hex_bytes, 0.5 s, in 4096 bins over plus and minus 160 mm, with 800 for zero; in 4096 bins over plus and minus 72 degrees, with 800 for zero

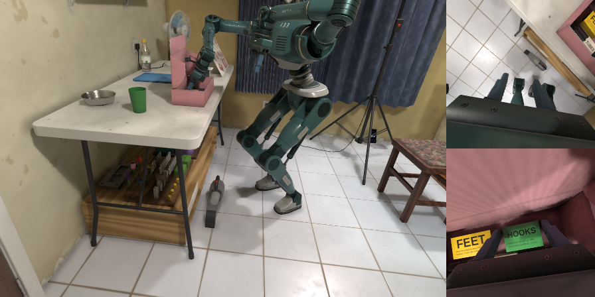R -168 388 1404, -47 88 6, 13 1 99, 84. L 137 214 1152, -20 98 -7, -37 -1 93, 50. Base. Camera 1153, 2 47 88, 100 -4 0

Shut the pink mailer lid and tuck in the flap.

8437FB7768008008003C288C86585F7E982282EAFE800800800
